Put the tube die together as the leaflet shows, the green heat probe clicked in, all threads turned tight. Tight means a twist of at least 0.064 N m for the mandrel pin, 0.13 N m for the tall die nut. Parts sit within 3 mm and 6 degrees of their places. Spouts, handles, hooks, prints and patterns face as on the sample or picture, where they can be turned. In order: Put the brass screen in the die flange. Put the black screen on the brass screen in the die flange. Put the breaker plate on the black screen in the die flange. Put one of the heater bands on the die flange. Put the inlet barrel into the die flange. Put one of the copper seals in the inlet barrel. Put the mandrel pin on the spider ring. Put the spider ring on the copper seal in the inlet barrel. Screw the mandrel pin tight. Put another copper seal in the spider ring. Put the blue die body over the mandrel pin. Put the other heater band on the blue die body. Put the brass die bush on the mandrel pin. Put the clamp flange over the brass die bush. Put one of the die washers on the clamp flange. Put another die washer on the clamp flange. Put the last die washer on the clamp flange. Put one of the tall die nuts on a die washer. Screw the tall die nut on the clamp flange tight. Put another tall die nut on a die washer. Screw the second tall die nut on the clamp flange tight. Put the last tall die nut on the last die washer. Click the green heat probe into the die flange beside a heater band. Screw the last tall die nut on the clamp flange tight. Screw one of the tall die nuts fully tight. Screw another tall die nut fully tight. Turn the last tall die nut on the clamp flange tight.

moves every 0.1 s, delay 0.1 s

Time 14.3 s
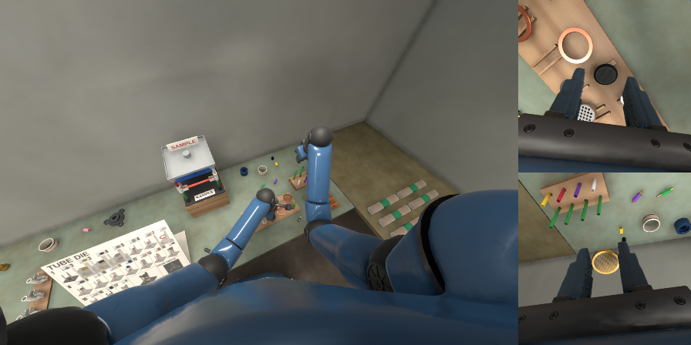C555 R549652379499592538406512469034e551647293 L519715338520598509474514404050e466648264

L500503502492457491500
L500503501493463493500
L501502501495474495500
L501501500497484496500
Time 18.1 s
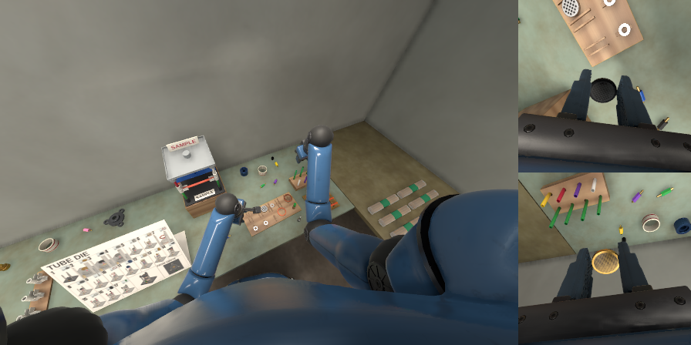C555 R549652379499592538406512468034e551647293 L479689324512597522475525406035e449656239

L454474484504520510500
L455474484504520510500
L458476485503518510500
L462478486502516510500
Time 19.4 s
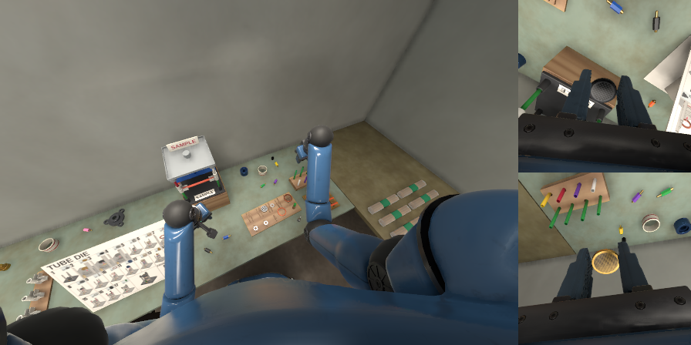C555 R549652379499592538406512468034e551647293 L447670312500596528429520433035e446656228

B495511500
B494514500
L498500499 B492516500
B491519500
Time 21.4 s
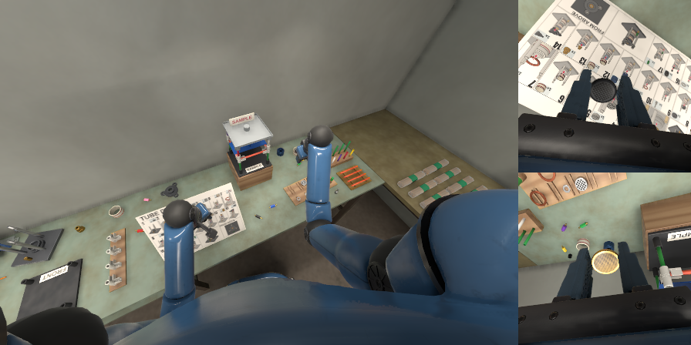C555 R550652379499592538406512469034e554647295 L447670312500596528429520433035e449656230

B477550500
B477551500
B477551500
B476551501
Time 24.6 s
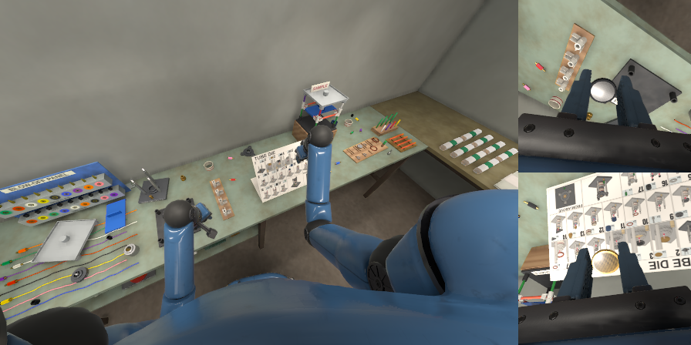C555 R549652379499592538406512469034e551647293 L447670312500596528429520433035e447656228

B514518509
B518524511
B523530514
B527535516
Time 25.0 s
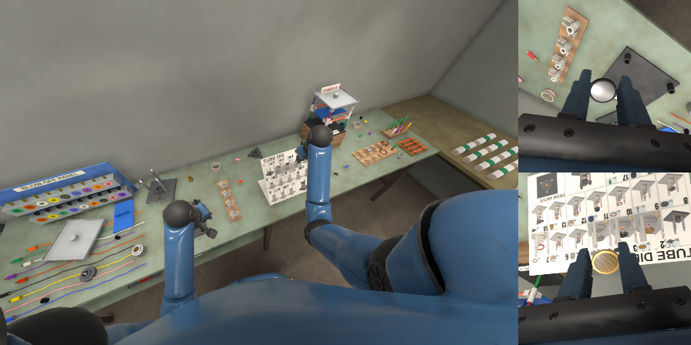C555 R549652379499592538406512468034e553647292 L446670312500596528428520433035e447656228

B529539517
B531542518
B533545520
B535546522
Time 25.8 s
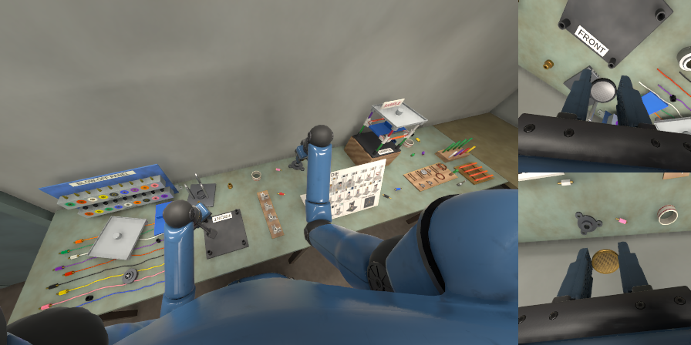C555 R550652379499593538406512468034e555647291 L447670312500596528429520433035e450656227

B533543519
B530540518
B527535516
B523531514
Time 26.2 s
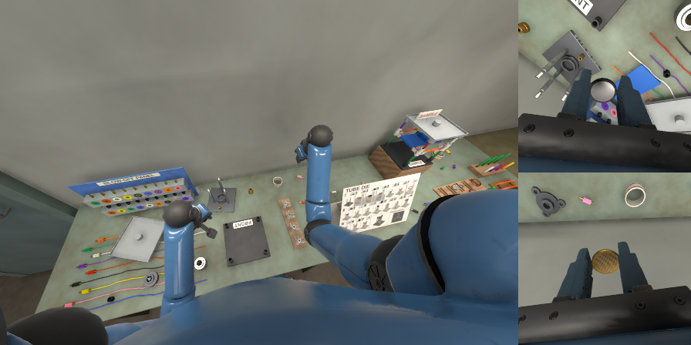C555 R550652379499593538406512469034e555647292 L447670312500596528429520433035e449656227

B520526512
B515520510
B511513507
B506507503
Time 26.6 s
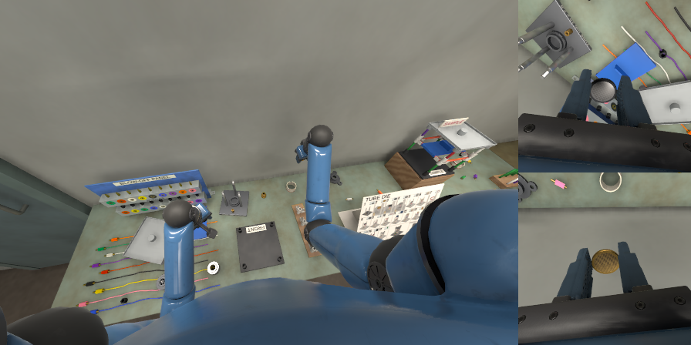C555 R550652378499593538406512469034e553647292 L447670312501596528429520433035e448656227

hold
hold
hold
hold
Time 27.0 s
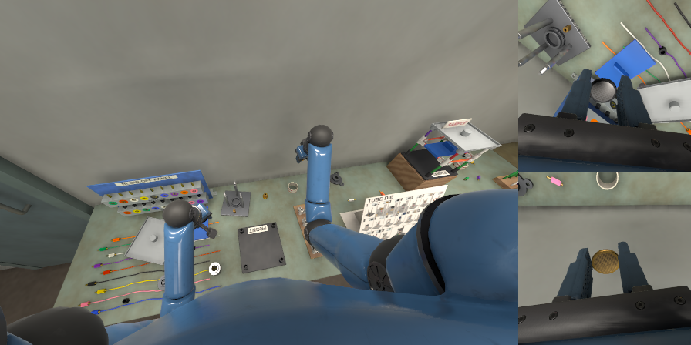C555 R549652379499592538406512469034e551647293 L447670312500596528429520433035e446656228

hold
hold
hold
hold
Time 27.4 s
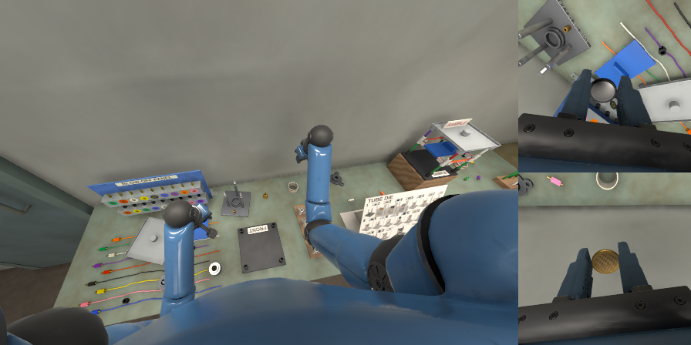C555 R550652379499592538406512469034e552647293 L447670312500596528429520433035e447656228

hold
R495502498499498500500
R486505496498496499500
R473510493497493497500
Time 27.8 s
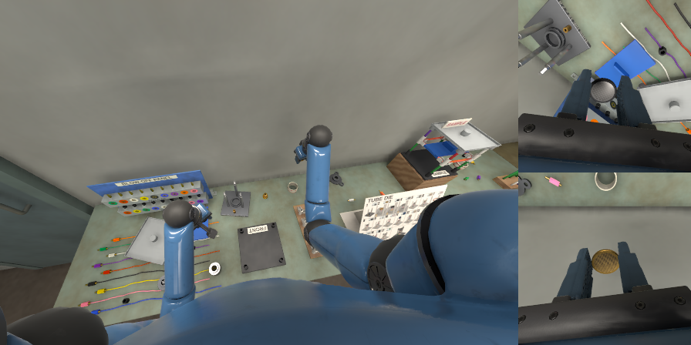C555 R548653378498593537407512467034e551647293 L447670312500596528429520433035e446656228

R461515490496489496500
R455518488495487496500
R452518487494486497500
R452519487494486497500
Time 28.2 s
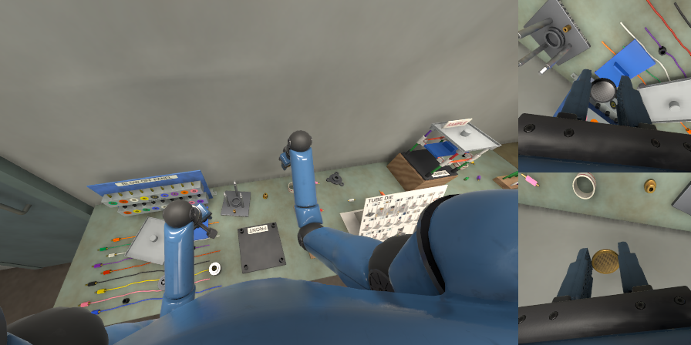C555 R531660374498595531414514451034e546648291 L447670312500596528429520433035e447656228

R452519487494486497500
R451518487493487498500
R451517488493487498500
R451518488493488498500
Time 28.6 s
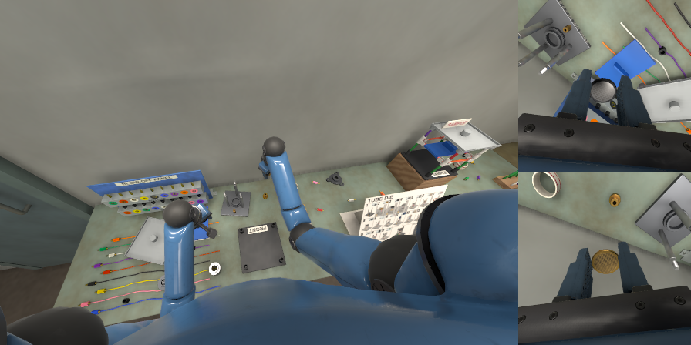C555 R509668368498598520427512433034e538648290 L447670312500596528429520433035e446656228

R452518487493489499500
R451518487493490499500
R452518488494492499500
R455516489494493500500
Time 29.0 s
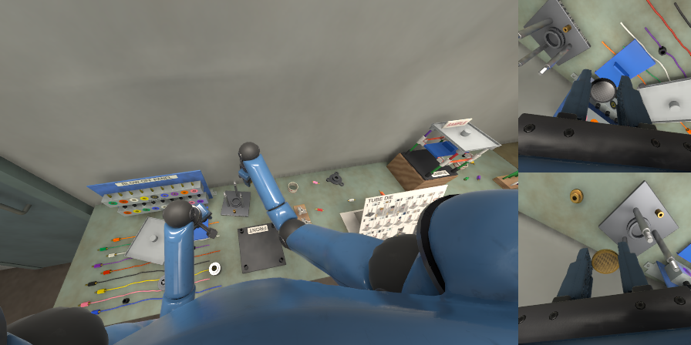C555 R488677362498600509439507421034e530645292 L447670312500596528429520433035e446656228

R459514489494494500500
R470510492495496500500
R482506496
R492503498499499501500
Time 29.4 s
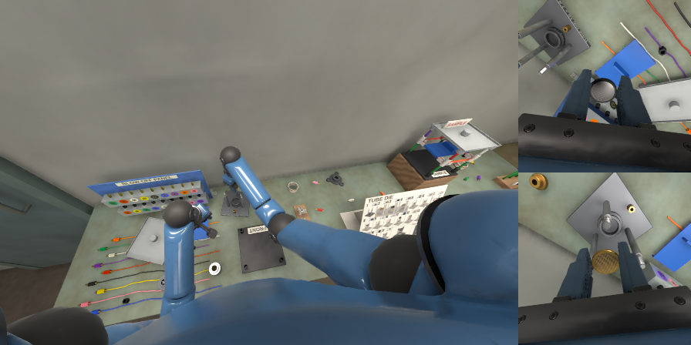C555 R472682358499600501445501416034e521640295 L447670312500596528429520433035e447656228

hold
hold
hold
R499505499
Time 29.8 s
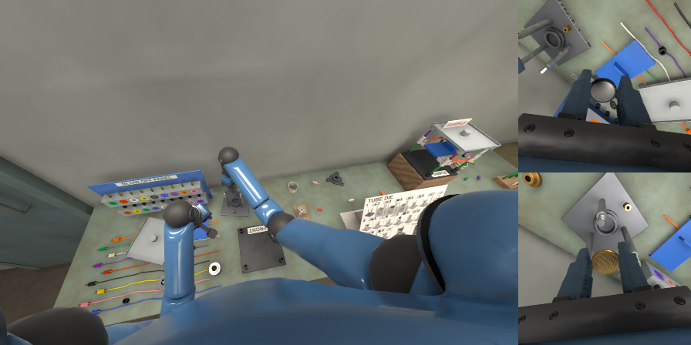C555 R471683358498600501446500416034e520640295 L447670312500596528429520433035e446656228

R498512497500501500500
R499523498
R500532499
R501538500
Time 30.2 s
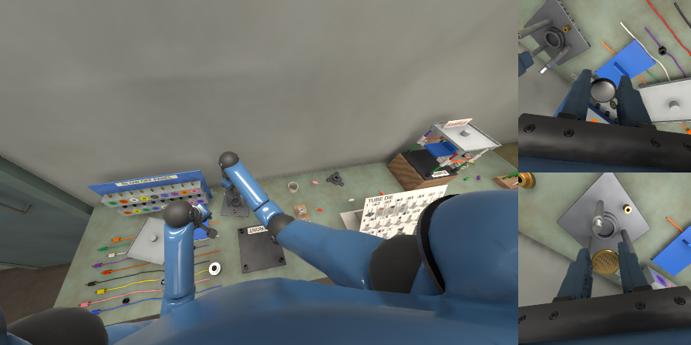C555 R470691357498600501445500416034e520640294 L447670312500596528429520433035e447656228

R500540500
R500540500
R500538500
R500531500
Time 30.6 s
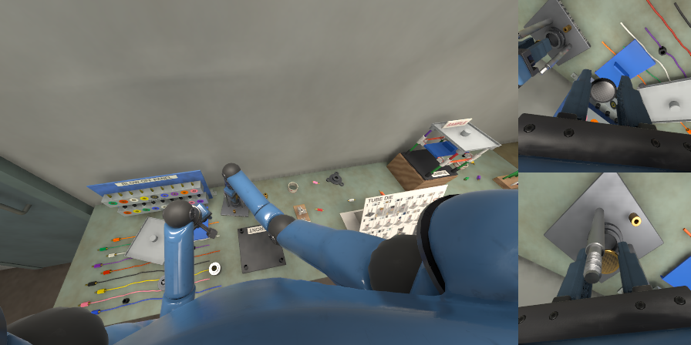C555 R470709357498600500445499416034e521641294 L447670312500596528429520433035e446656228

R500523500
R500515500
R500509500
R500504500
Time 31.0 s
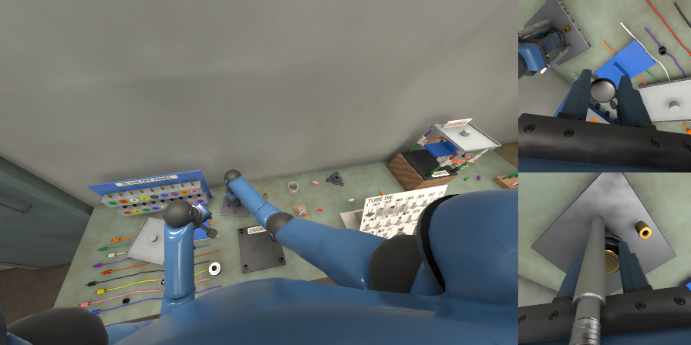C555 R470718357498600501445500416034e519639295 L447670312500596528429520433035e446656228

hold
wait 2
R500503499500500500510
R500503499500500500506
hold
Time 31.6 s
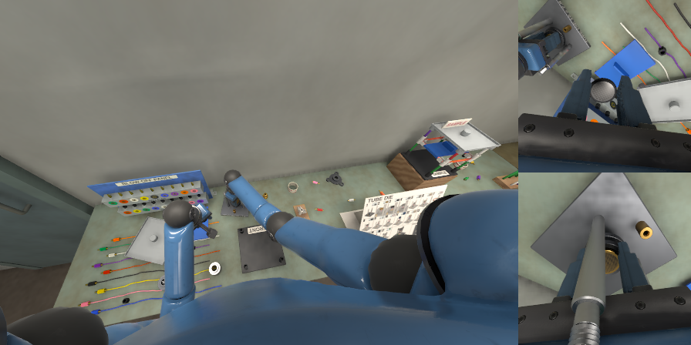C555 R470718357498600501445500416034e519639296 L447670312500596528429520433035e446656228

hold
R500499499
R500492499
R500478500
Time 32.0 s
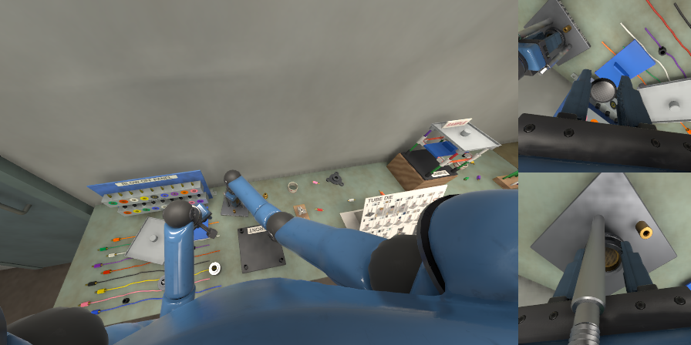C555 R470718357498600501445500416040e519639296 L447670312500596528429520433035e446656228

R500464500
R501454499
R501448499
R501446500500500500532 L501500502500503501500
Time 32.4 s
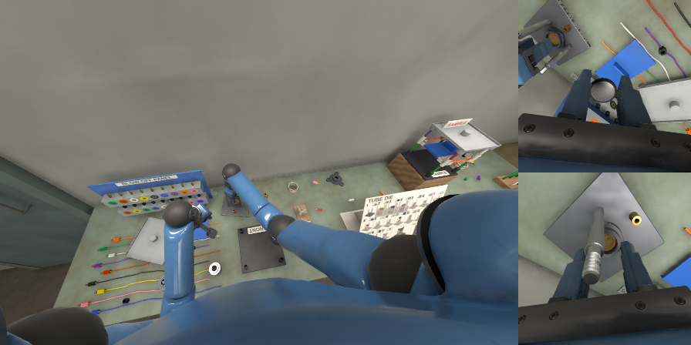C555 R470704357498600501445500416040e521641293 L447670312500596528429520433035e446656228

R501447500500501500500 L502501507499508502500
R510456496501505501500 L505504516499517504500
R524471489503511502500 L510506527498528507500
R536484484504515504500 L514507535497537509500
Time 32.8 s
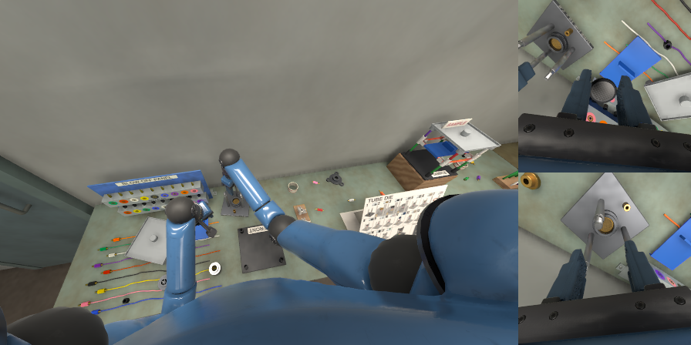C555 R472682356497600503443501418057e522642293 L448671316501596527419517443035e447656232

R542489482505517505500 L516508540496543509500
R543491481505518504500 L517509541496546509500
R543492481505518504500 L518509541495547509500
R542493480505517504500 L517510540495548508500
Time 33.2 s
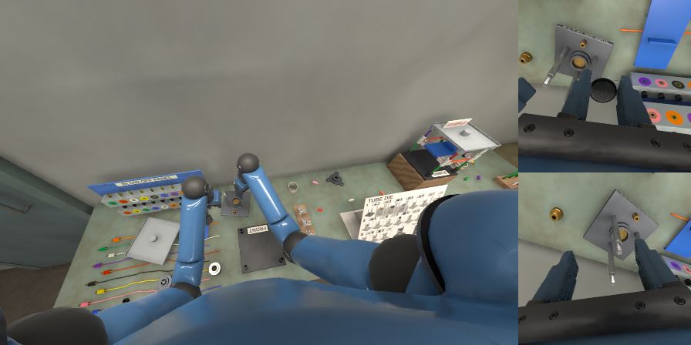C555 R489676349492599512424502435072e534650281 L454675333503598520400502502035e447655251

R541493480505517504500 L517510538494548507500
R540492481504518504500 L517511534494545505500
R539491482503517505500 L516511530494541504500
R533493484503514504500 L512509522495533503500
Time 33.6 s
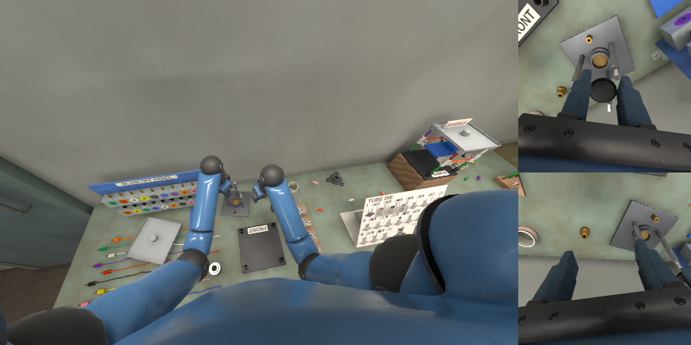C555 R507672340490597522410500457072e546655266 L462680350503600508426497567035e451648270

R523495489502510502500 L508505514496522501500
R512497494501506501500 L504503507498512500500
hold
R500500499 L499500500
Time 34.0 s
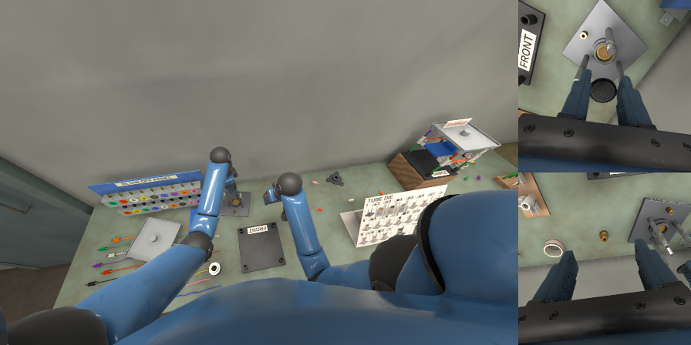C555 R518670336489596527404496472072e550656258 L465682357502600500455500589035e453643280

R500500500
hold
L500502499499500502500
L500505499498500504500
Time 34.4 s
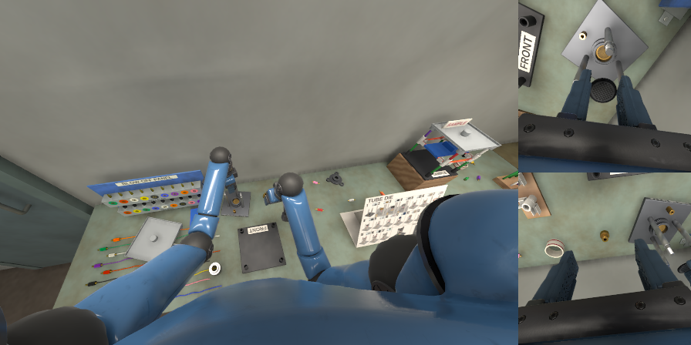C555 R518670335489596527404497472072e551656258 L466683357502600501455500589035e453643280

L500514499498500505500
L500527500
L500536500
L500539500
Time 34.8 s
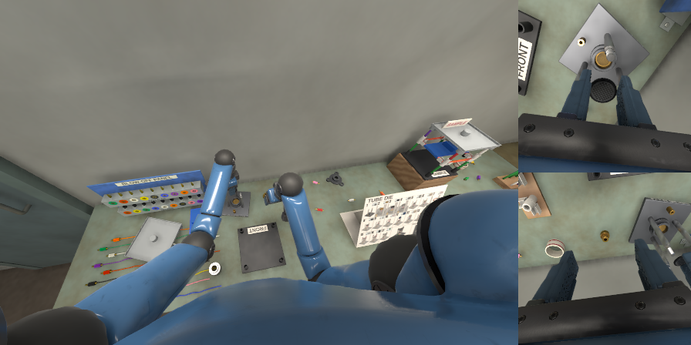C555 R518670335489596527404497472072e550656258 L465689357496600498455500589035e454643280

L500540499
L500540499
L500536500
L500528500
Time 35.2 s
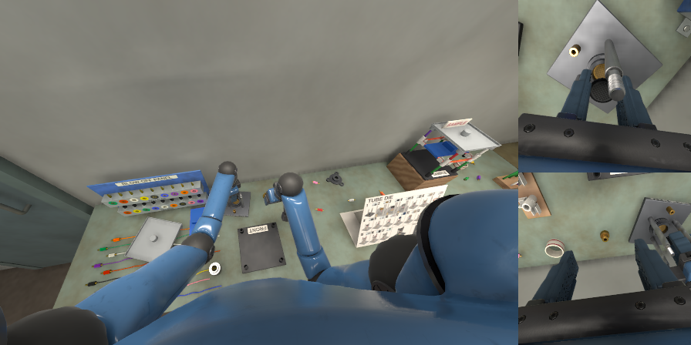C555 R518670335489596527404497472072e551656258 L465707357496600498455500589035e454643279

L500519500
L500512500
L500507500
hold
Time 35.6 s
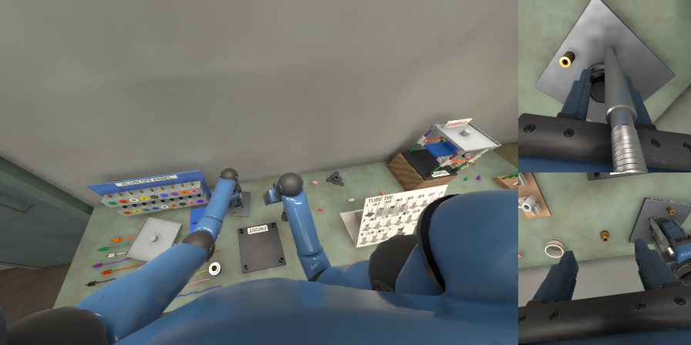C555 R518670335489596527404497472072e551656258 L465717357496600498455500589035e455642280

hold
L500500500500500500510
L500500500500500500506
hold
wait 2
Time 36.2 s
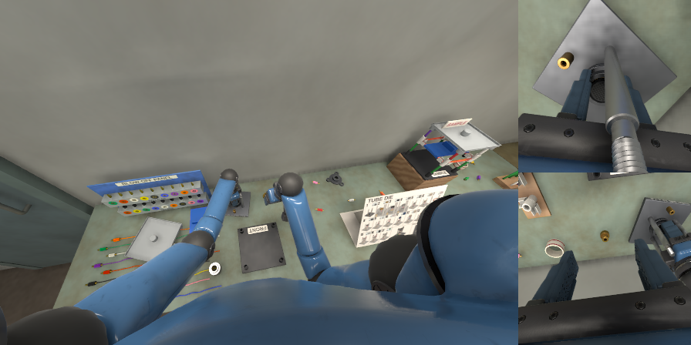C555 R518670335489596527404497472072e551656258 L465718357497600498455500589035e455642281

hold
L500498499
L500493499
L500485500
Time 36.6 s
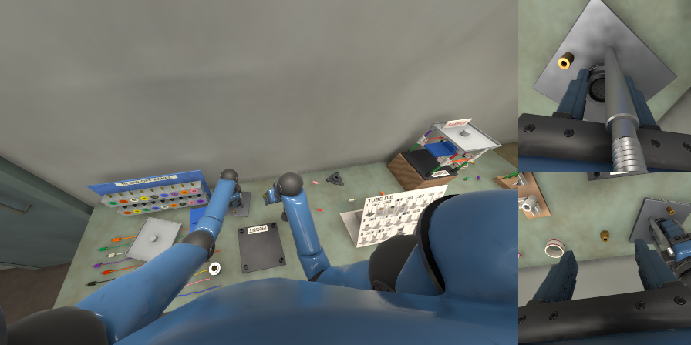C555 R518670335489596527404497472072e551656258 L465718357497600498455500589041e454642280

L500472500
L500460500
L500452500
L500448499499500500510
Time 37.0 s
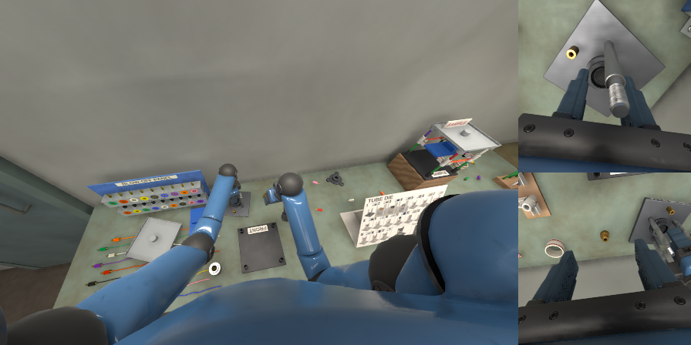C555 R518670335489596527404497472072e551656258 L465706357497600499455500589041e454643279

L500448499500499500500
L500450496502497499500
L501460482507492497500
L502471468513485495500
